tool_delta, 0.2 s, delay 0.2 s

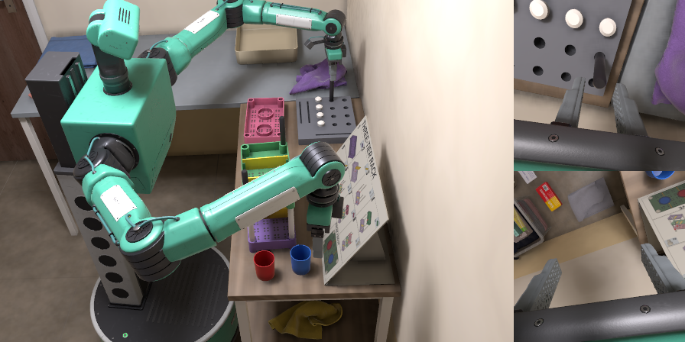R 76 930 797, -1 100 0, 21 1 98, 88. L 201 1124 1739, 0 100 0, -4 0 100, 32. Base. Camera 1269, -5 67 74, 100 7 0

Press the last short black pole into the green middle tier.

R500500500 L499500541500499499500 B500500500
